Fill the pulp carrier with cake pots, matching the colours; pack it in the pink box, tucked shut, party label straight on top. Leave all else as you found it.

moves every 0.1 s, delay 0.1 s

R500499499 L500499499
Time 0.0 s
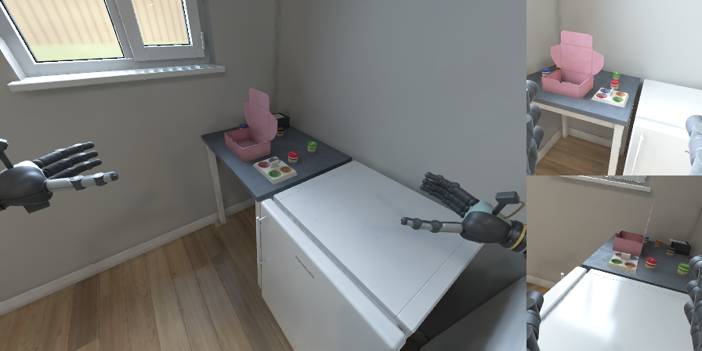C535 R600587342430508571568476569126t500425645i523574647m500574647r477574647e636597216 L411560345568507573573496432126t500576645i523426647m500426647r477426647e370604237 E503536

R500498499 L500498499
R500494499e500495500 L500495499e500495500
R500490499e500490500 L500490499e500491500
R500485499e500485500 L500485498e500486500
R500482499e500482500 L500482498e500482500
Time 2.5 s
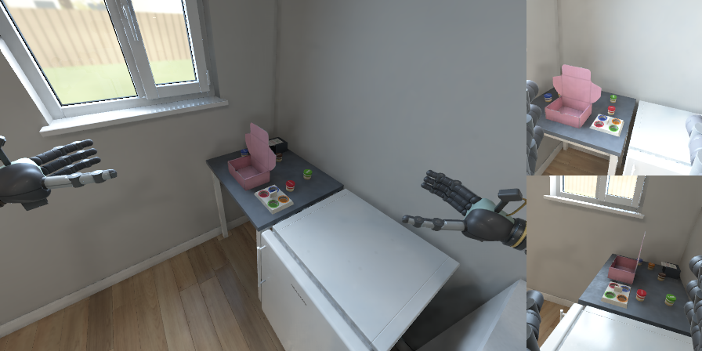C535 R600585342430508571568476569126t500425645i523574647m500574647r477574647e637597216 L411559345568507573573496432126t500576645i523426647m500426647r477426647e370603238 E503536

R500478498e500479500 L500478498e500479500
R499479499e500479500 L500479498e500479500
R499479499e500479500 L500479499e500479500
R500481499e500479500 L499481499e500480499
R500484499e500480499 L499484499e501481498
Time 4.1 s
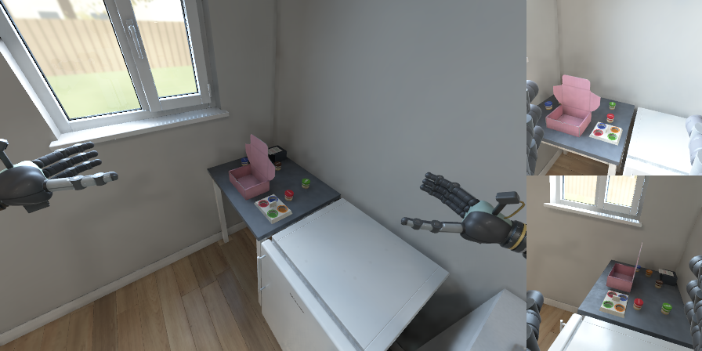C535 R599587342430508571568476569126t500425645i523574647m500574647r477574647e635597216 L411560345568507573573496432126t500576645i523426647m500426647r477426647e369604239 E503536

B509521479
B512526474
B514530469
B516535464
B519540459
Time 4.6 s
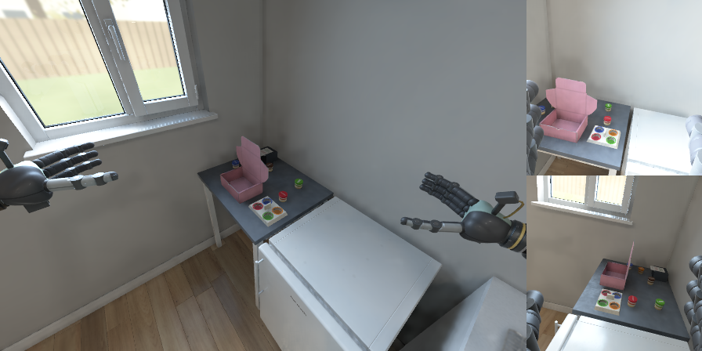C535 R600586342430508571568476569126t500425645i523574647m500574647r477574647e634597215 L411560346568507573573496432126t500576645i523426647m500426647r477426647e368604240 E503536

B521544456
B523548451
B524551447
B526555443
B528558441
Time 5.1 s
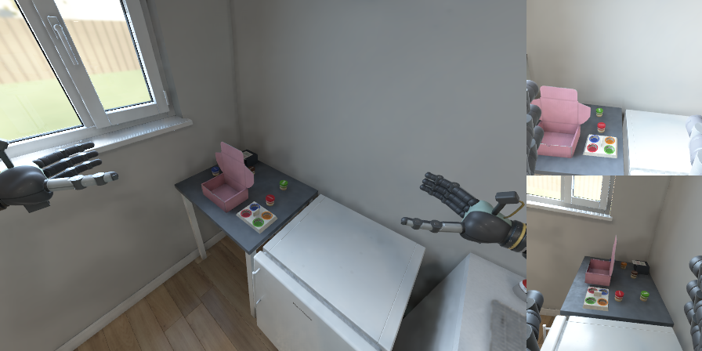C535 R600586342430508571568476569126t500425645i523574647m500574647r477574647e633597215 L411560346568507573573496432126t500576645i523426647m500426647r477426647e368604242 E503536

B530561438
B531562436
B532564433
B532564433
B532566431
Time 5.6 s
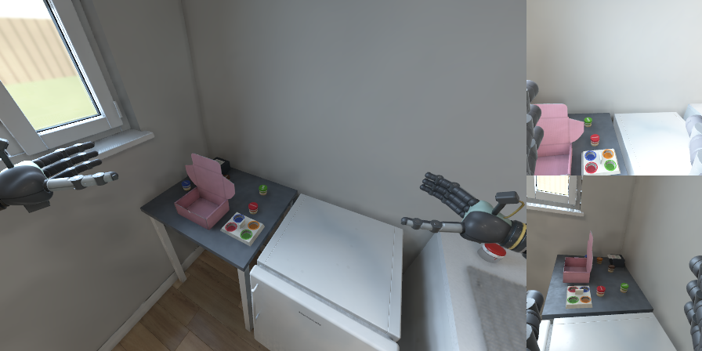C535 R600586342430508571568476569126t500425645i523574647m500574647r477574647e633597214 L411560346568507573573496432126t500576645i523426647m500426647r477426647e367604243 E503536

B533566431
B533567431
B533566432
B532565433
B532564434
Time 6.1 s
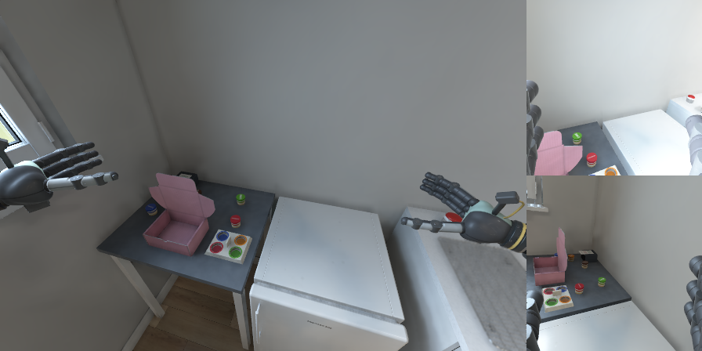C535 R600586342430508571568476569126t500425645i523574647m500574647r477574647e634597215 L411560346568507573573496432126t500576645i523426647m500426647r477426647e368604243 E503536

B531562435
B530560437
B528559439
B527556442
B525553446
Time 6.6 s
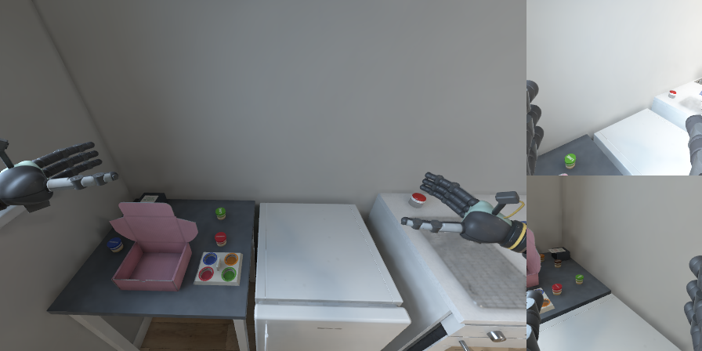C535 R600586342430508571568476569126t500425645i523574647m500574647r477574647e634597214 L411560345568507573573496432126t500576645i523426647m500426647r477426647e368604241 E503536

B524549450
B521545454
B519541458
B517536463
B515532467
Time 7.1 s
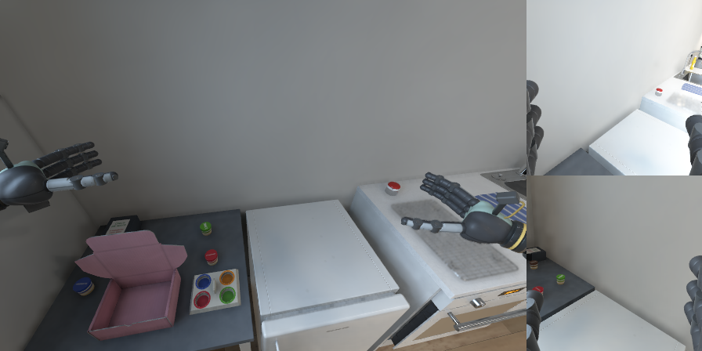C535 R600586342430508571568476569126t500425645i523574647m500574647r477574647e635597214 L411560345568507573573496432126t500576645i523426647m500426647r477426647e369604239 E503536

B512527472
B510522477
B507517483
B505512488
hold
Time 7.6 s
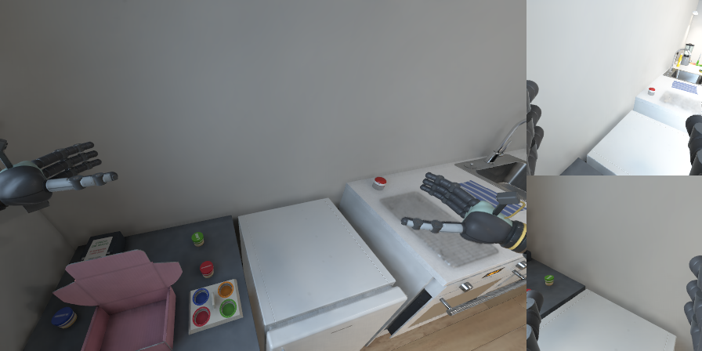C535 R600586342430508571568476569126t500425645i523574647m500574647r477574647e637597215 L411560345568507573573496432126t500576645i523426647m500426647r477426647e370604237 E503536

hold
hold
hold
hold
hold
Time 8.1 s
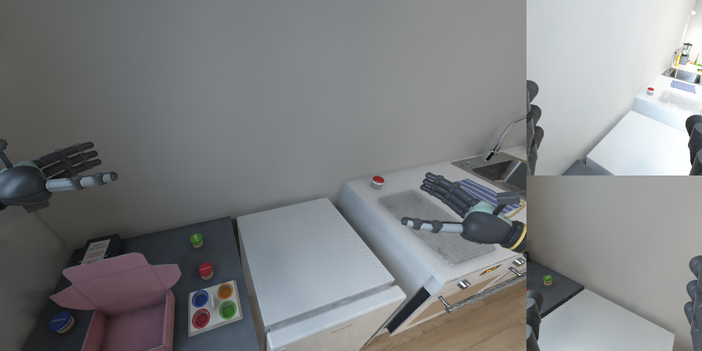C535 R600586342430508571568476569126t500425645i523574647m500574647r477574647e636597216 L411560345568507573573496432126t500576645i523426647m500426647r477426647e370604237 E503536

hold
hold
hold
hold
hold
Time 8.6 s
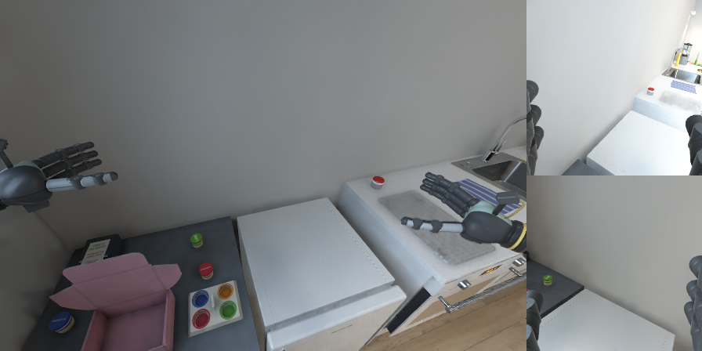C535 R600586342430508571568476569126t500425645i523574647m500574647r477574647e636597216 L411560345568507573573496432126t500576645i523426647m500426647r477426647e370604237 E503536

E508506
E531522
E560543
E580557
E580557
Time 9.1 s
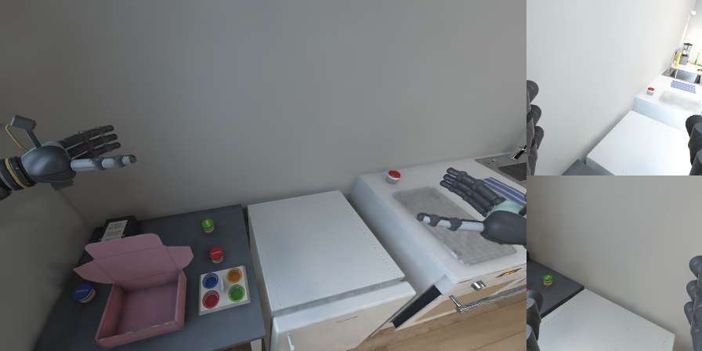C541 R616584327441508581577476559126t500425645i523574647m500574647r477574647e633595197 L430558358578507562562496422126t500576645i523426647m500426647r477426647e373602258 E512542

E558542
hold
hold
hold
hold
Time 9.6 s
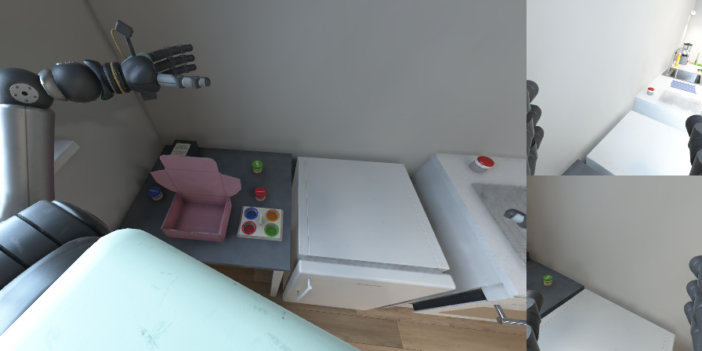C551 R636581298463508593589476538126t500425645i523574647m500574647r477574647e621591167 L464554374591507540541496409126t500576645i523426647m500426647r477426647e384599291 E526552

hold
hold
L504510505506503505500t500499500i500501500m500501500r500501500
L509522512512506512500t500495500i500505500m500505500r500505500
L513534518517509517500t500492500i500508500m500508500r500508500
L516540521521511519500t500490500i500510500m500510500r500510500
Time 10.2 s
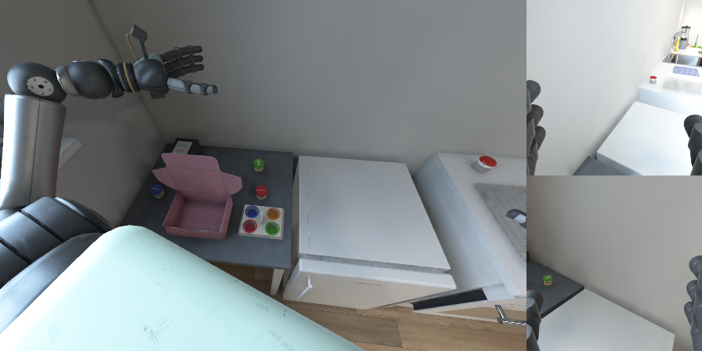C552 R636581298463508593590476537126t500425645i523574647m500574647r477574647e621591167 L468563379593515534532516407123t500571645i523431647m500431647r477431647e381593294 E526552

L517543523523512520500t500490500i500510500m500510500r500510500
L517542522523512521500t500491500i500511500m500511500r500511500
L514538518521511519500t500492500i500511500m500511500r500511500
L512533514518510516500t500494500i500511500m500511500r500511500e495457517
L511529511517509514500t500494500i500511500m500511500r500511500e496453516
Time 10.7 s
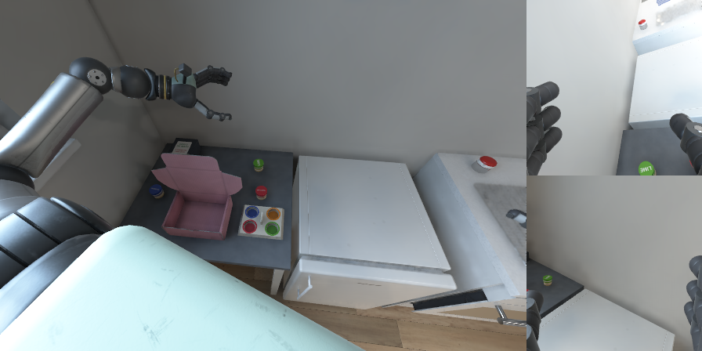C552 R636581298463508593590476537126t500425645i523574647m500574647r477574647e621591167 L477586390590536524499557418095t500559646i523447647m500447647r477447647e378572304 E526552

L507526509515508512500t500493500i500510500m500510500r500510500e501467515
L504523507512507510500t500492499i500504500m500504500r500504500e508494516
L505521507511507510500t500491499i500504500m500504500r500504500e513513515
L506521506511507510500t500491500e515520515
L507528507514509512500t500499500i500503500m500503500r500503500e518521517
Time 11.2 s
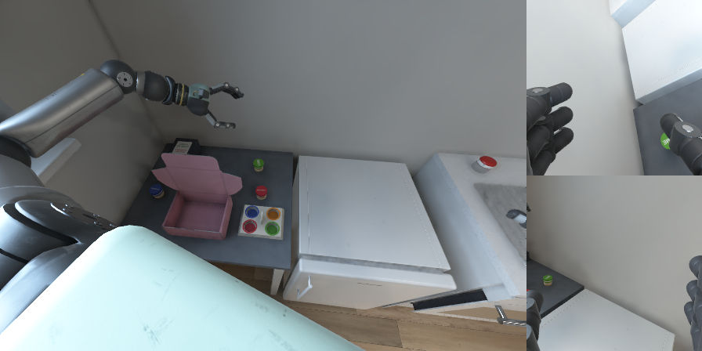C552 R636581298463508593590476537126t500425645i523574647m500574647r477574647e621591167 L480599395585548521475573436076t500549645i523456647m500456647r477456647e382568312 E526552

L509539509519514517500t500490500i500508499m500508499r500508499e524521522
L512547511523518521500t500500499i500501500m500501500r500501500e527516525
L512549512524519522500t500497500e527514523
L511550511524520522500
L511550511524522522500t500499500
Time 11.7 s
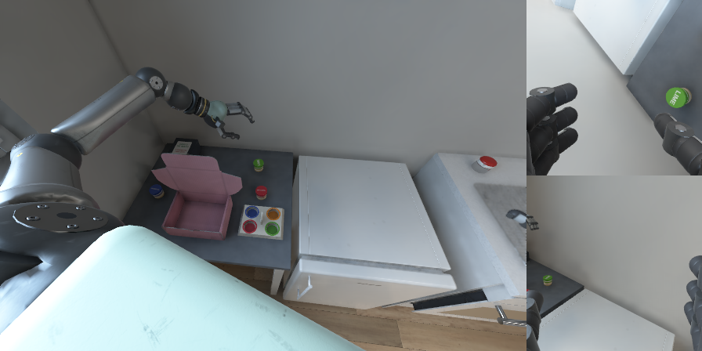C552 R636581298463508593590476537126t500425645i523574647m500574647r477574647e620591167 L486625401571568519435574482070t500546645i523458647m500458647r477458647e395577323 E526552

L511550512523522522500
L511550512521523522500
L511550511520524523500
L511550511520525523500
L511549510518525522500
